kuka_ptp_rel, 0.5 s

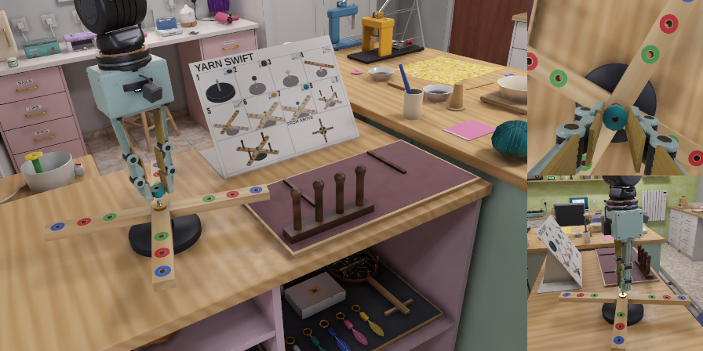R joints -23 50 82 -1 50 -165, 863 348 126, -1 -1 -100, -14 99 -1, 31. Torso joints 147. Camera 69 482 555, 79 -37 -49, -46 -88 -8

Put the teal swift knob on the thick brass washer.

PTP_REL {A1 -0.21, A2 0.39, A3 -0.28, A4 -0.61, A5 -0.15, A6 0.26}
GRIP(25.6)
